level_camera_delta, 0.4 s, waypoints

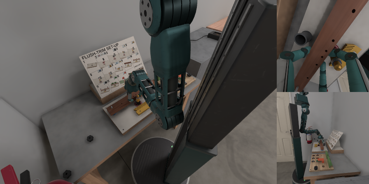R -63 646 565, -1 100 2, 64 2 -77, 46, tips 0 -45 153, 21 12 149, -21 12 149. Base. Camera 709, -3 72 69, 100 5 0

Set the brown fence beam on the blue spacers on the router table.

R500491499t500499500i501501500m499500500 B500500500
